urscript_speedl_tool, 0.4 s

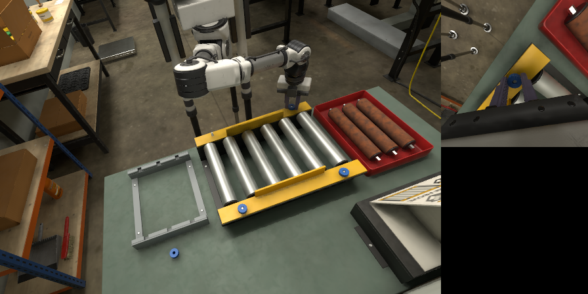R 185 654 729, 0 100 1, 93 0 -36, 26. Base. Camera 768, -11 76 64, 99 15 0

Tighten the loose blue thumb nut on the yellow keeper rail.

speedl(in_tool([-0.001, 0.002, -0.001, 0.02, 0.00, -2.23]), a=5)
rq_move(159)
set_base([0.000, 0.000, 0.000])
